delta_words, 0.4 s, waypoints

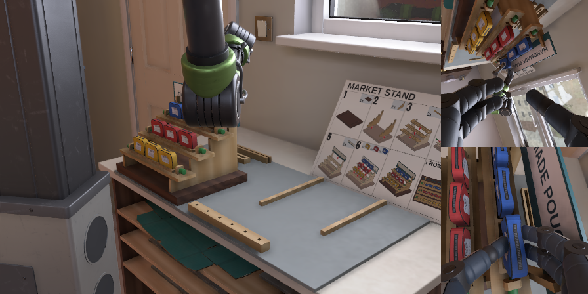R -48 346 1302, -12 79 60, 77 -31 55, 9, tips 0 -12 144, 12 14 146, -12 13 146. L -426 245 1410, 92 38 -10, 27 -41 87, 25, tips 0 22 146, 12 -20 147, -12 -20 147. Base. Camera 1419, -1 33 94, 100 3 0

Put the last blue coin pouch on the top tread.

R left 1 down 15 away 5 tipnear 5 cw 1 tipright 3 close 2t500501499i500499500m500499500 L right 0 close 1t500500500i500500500m500500500 B500500500
